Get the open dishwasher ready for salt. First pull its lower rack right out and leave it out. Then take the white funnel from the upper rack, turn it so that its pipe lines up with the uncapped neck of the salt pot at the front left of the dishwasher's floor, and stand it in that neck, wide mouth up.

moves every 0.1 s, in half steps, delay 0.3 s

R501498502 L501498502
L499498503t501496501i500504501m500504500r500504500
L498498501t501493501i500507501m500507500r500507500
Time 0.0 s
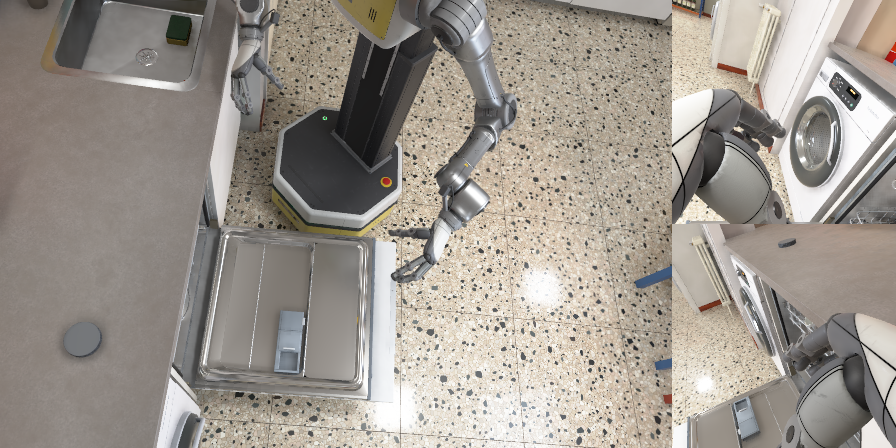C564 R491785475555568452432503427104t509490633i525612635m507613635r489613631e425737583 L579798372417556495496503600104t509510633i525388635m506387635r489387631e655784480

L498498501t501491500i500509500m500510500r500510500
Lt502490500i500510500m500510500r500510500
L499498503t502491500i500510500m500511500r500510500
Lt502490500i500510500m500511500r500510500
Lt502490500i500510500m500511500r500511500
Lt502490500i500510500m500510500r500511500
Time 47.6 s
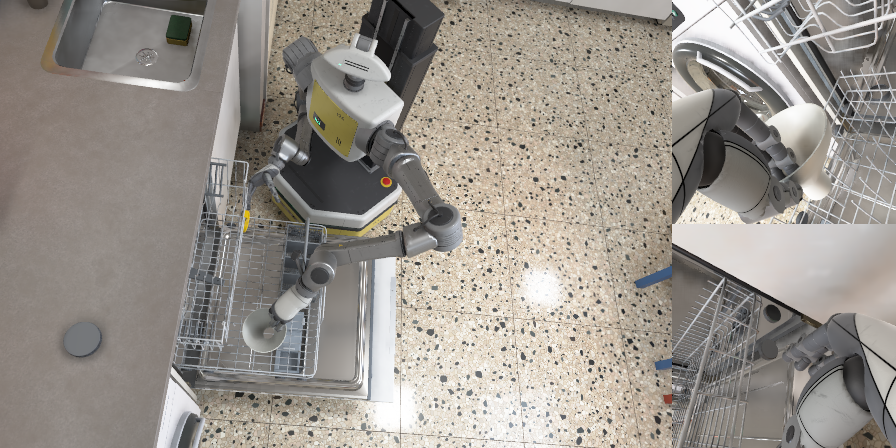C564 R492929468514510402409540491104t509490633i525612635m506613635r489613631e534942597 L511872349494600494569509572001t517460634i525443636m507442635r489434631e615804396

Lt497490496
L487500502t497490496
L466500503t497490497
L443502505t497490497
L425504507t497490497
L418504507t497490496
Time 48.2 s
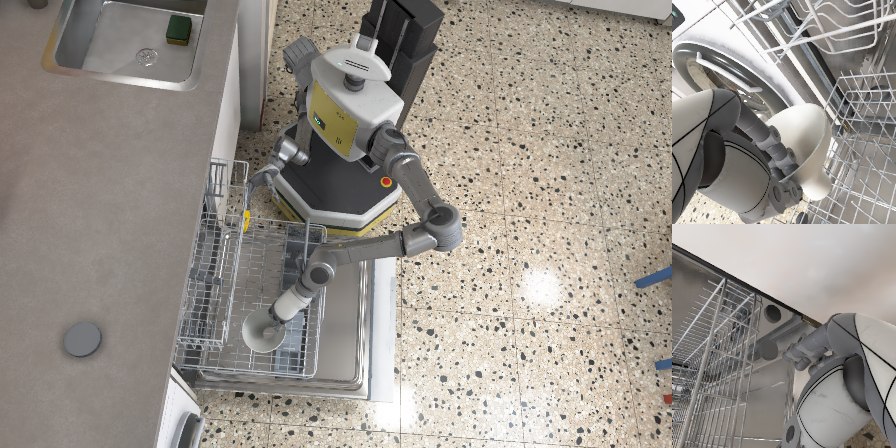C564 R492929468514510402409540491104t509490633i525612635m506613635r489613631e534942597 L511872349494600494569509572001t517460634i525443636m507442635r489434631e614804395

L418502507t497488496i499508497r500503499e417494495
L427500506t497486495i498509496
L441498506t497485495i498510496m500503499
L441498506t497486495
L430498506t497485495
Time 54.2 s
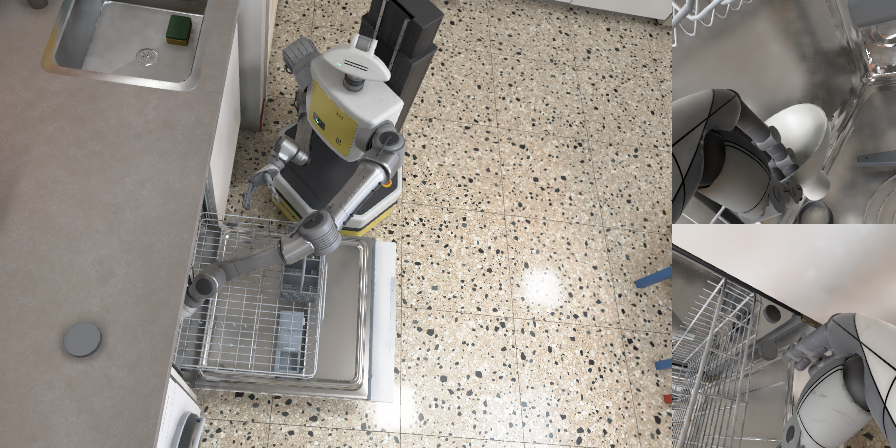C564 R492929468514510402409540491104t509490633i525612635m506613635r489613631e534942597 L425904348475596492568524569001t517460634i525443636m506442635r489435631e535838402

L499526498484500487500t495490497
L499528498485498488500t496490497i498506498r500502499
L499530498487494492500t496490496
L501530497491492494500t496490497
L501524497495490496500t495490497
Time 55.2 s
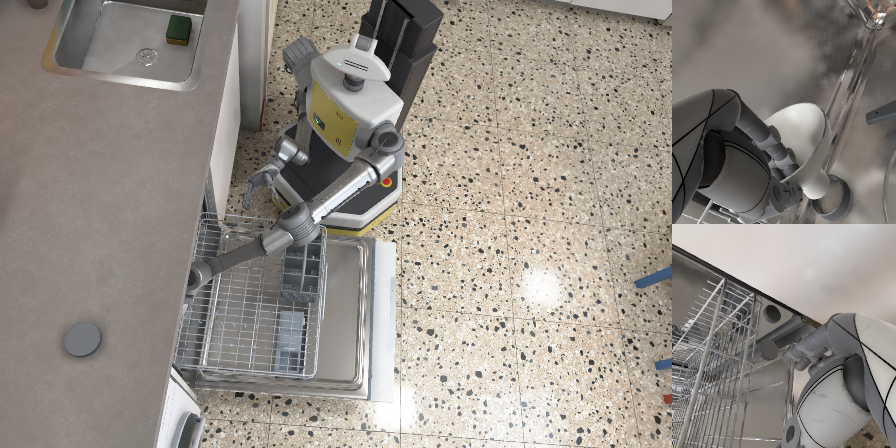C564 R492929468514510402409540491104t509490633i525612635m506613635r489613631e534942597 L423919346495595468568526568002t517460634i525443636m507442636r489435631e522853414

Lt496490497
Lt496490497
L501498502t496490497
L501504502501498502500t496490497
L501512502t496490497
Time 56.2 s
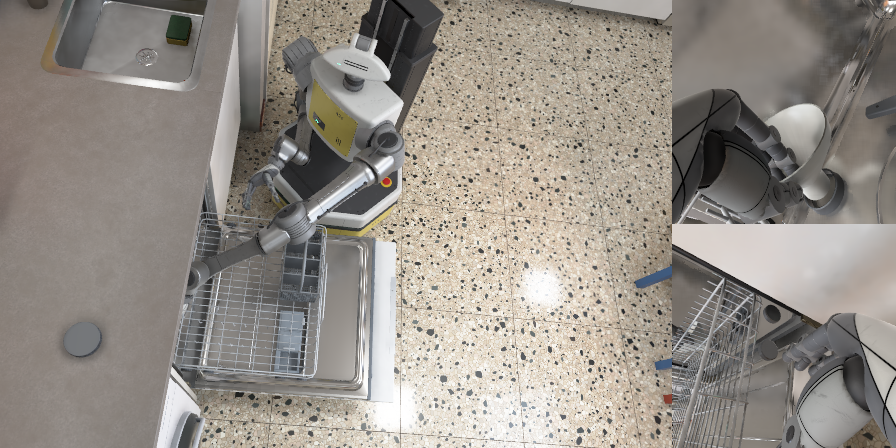C564 R492929468514510402409540491104t509490633i525612635m506613635r489613631e534942597 L423924346495595468564527572001t517460634i525443636m507442636r489435631e520859417

L504508502499498503500t496490497
L504504502t496490497
Lt496490497
Lt496490497
Lt496490497
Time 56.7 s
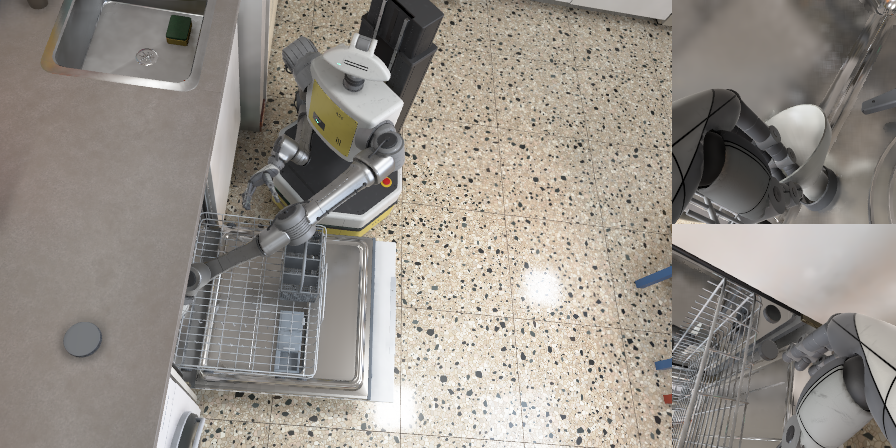C564 R492929468514510402409540491104t509490633i525612635m506613635r489613631e534942597 L423927346494594468562529573001t517460634i525443636m507442636r489435631e520862417

Lt497494498i499504498r500501500
Lt499499500i500501500m500501500
Lt500501500i500499500m500499500r500499500
hold
Lt500501500i500499500m500498500r500499500
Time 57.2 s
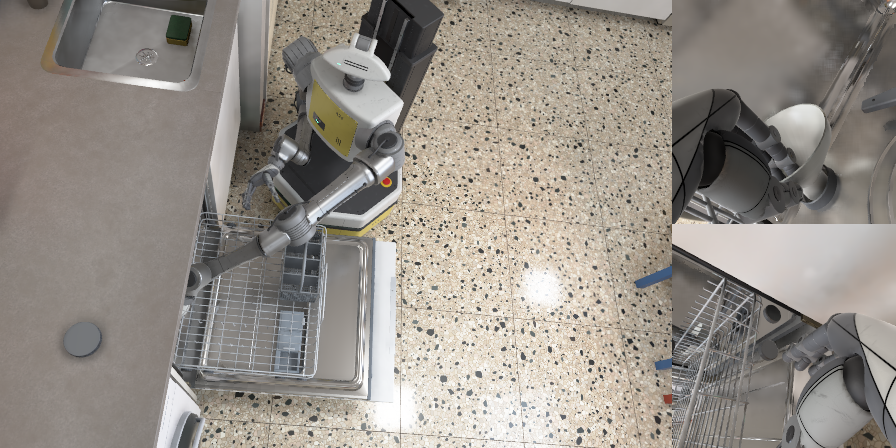C564 R492929468514510402409540491104t509490633i525612635m506613635r489613631e534942597 L423928346494594468562529573002t517460634i525443636m507442636r489435631e520862417

Li500499500m500498500r500499500
Lt499504500i500496500m500496500r500496500
Lt499507500i500491500m500491500r500493500
Li500491500
hold
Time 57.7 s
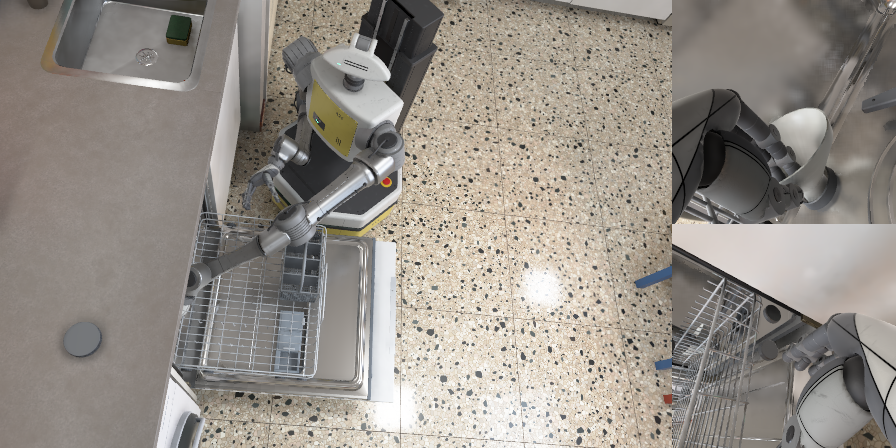C564 R492929468514510402409540491104t509490633i525612635m506613635r489613631e534942597 L423928346494594468562529573006t516462634i525441636m507440636r489433631e520862417

Lt500501500r500499500
Lt500499500r500501500
L501492502r500502500
L501478502500502500500r500503500e501478494
L501462502501506497500r500503500e504458488
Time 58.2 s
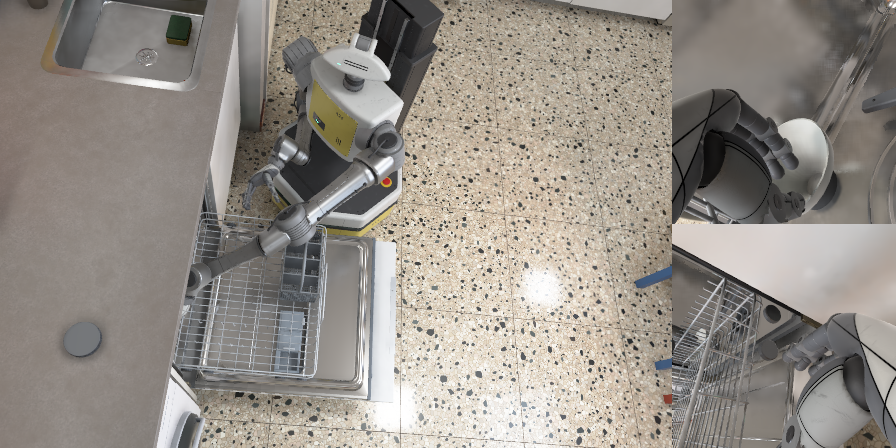C564 R492929468514510402409540491104t509490633i525612635m506613635r489613631e534942597 L423928346494594468562529573022t515469634i525431636m507431636r489426631e520862417

L502450503501514494500
L502448503501520494500
L503444505507518503500r500501500
L504446507514514510500
L504450507519508514500
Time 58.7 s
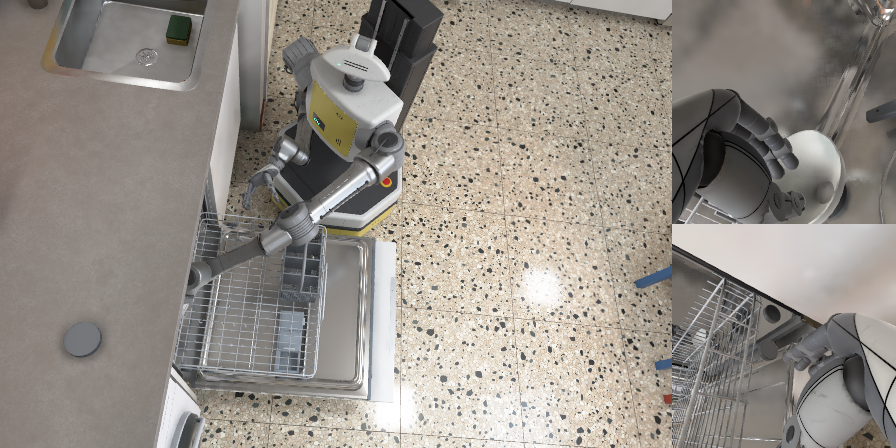C564 R492929468514510402409540491104t509490633i525612635m506613635r489613631e534942597 L423920346494595468568528568021t516468634i525431636m507431636r489430631e521854414

L507458507523502516500
L511462505521498517500
L514464503521498517500
L521464503520498515500e534470475
L535460505515498512500
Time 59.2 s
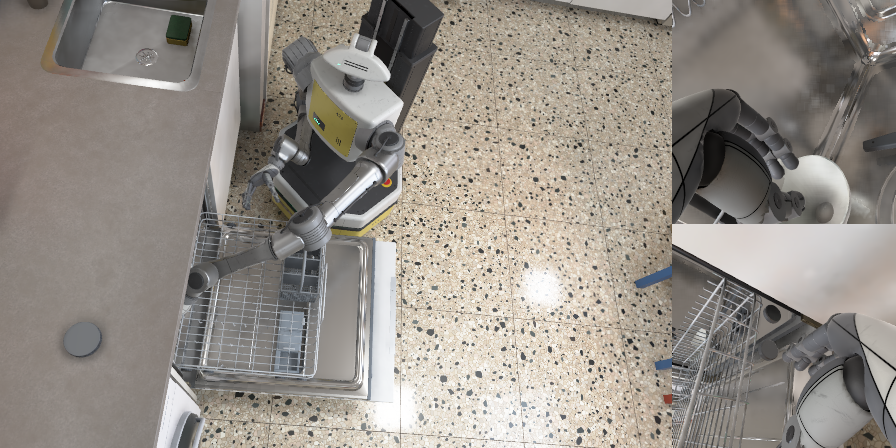C564 R492929468514510402409540491104t509490633i525612635m506613635r489613631e534942597 L423908348481597483570525566021t515468634i525431636m507431636r489431631e530842406

L557450510501498502500
L573444516488496493500
L583442519482498491500
L586444520483500492500
L589446522484504498500e594452478
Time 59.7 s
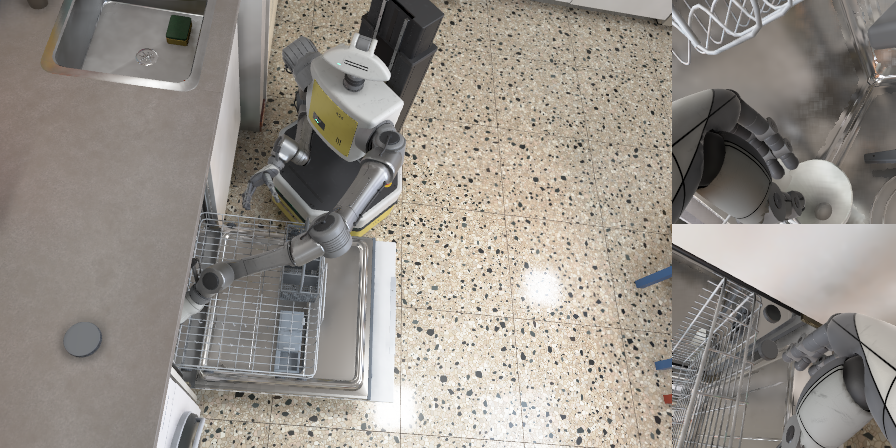C564 R492929468514510402409540491104t509490633i525612635m506613635r489613631e534942597 L431898349473596492567525570021t515468634i525431636m507431636r489431631e543832397

L593446524484510506500e608464478
L596446525485514510500
L596448525488514511500
L589452522489514512500
L577458521491512511500
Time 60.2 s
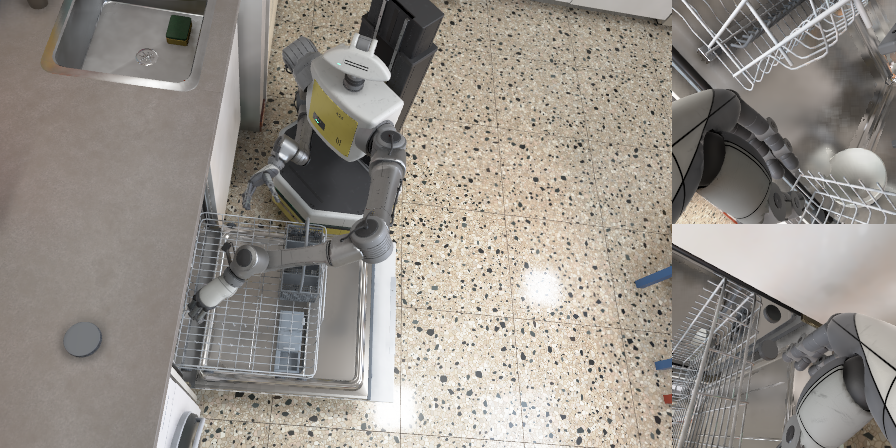C564 R492929468514510402409540491104t509490633i525612635m506613635r489613631e534942597 L456881355472593475568537563021t515468634i525431636m507431636r489431631e570819390

L556470515493510507500
L536480510496506505500e544496504
L516490506
hold
hold
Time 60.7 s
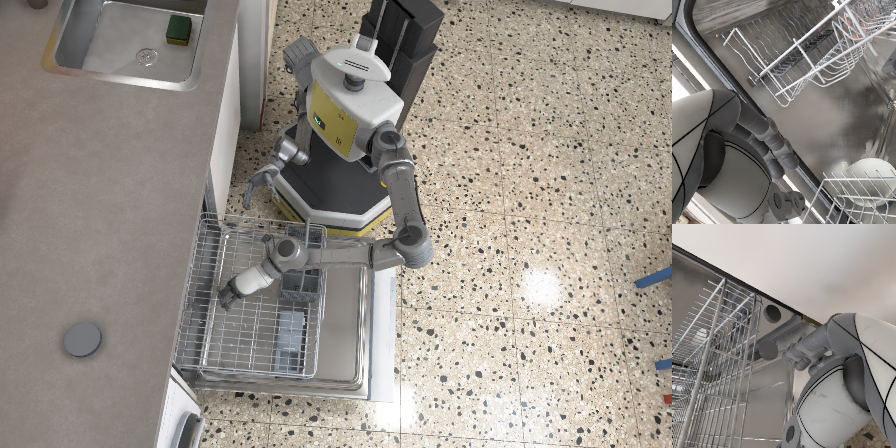C564 R492929468514510402409540491104t509490633i525612635m506613635r489613631e534942597 L476870359460587470570550552021t515468634i525431636m507431636r489431631e599818387

L500498500
hold
hold
hold
hold
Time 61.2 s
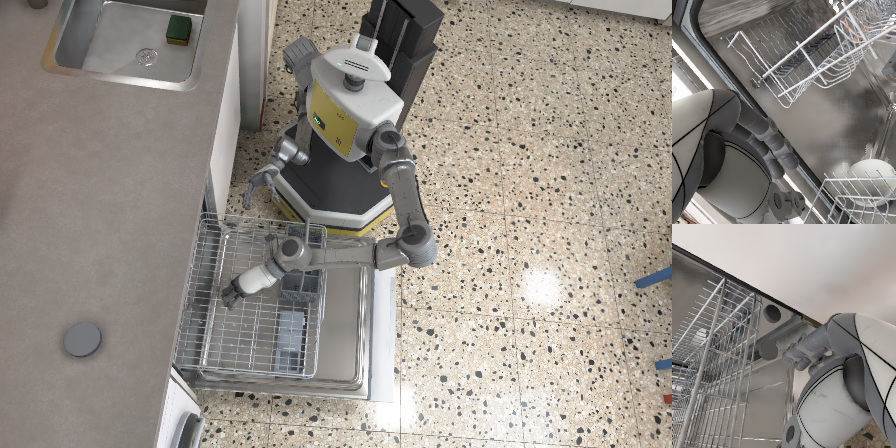C564 R492929468514510402409540491104t509490633i525612635m506613635r489613631e534942597 L477870360460587470570550551021t515468634i525431636m507431636r489431631e601818388

hold
hold
hold
hold
hold
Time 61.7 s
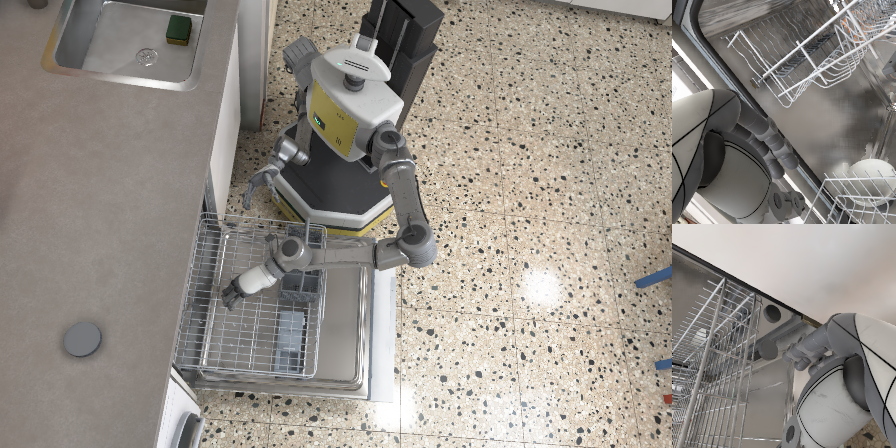C564 R492929468514510402409540491104t509490633i525612635m506613635r489613631e534942597 L477870359460587470570550551021t515468634i525431636m507431636r489431631e601818388

done
